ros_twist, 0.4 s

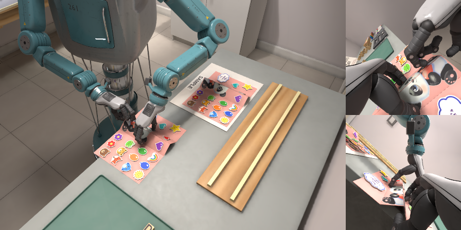R 332 228 20, 15 47 -87, 27 83 49, 29, tips 16 16 107, 16 78 108, 6 43 74. L 361 315 16, 1 0 -100, -96 30 -1, 59, tips 15 -7 124, 21 -80 125, 4 -82 125. Base. Camera 915 604 781, -65 -22 -73, -32 95 0

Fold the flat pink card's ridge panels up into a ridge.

right_twist: {linear: {x: 0.000, y: 0.000, z: 0.000}, angular: {x: 0.00, y: 0.00, z: 0.00}}
right_gripper: {position: 0.029}
right_thumb: {thumb_x: 0.000, thumb_y: 0.000, thumb_z: 0.000}
right_index: {index_x: 0.000, index_y: 0.000, index_z: 0.000}
right_middle: {middle_x: 0.000, middle_y: 0.000, middle_z: 0.000}
left_twist: {linear: {x: 0.000, y: 0.000, z: 0.000}, angular: {x: 0.00, y: 0.00, z: 0.00}}
left_gripper: {position: 0.032}
left_thumb: {thumb_x: 0.006, thumb_y: -0.033, thumb_z: 0.001}
left_index: {index_x: 0.003, index_y: 0.005, index_z: 0.004}
left_middle: {middle_x: 0.000, middle_y: 0.017, middle_z: 0.004}
cmd_vel: {linear: {x: 0.000, y: 0.000}, angular: {z: 0.000}}
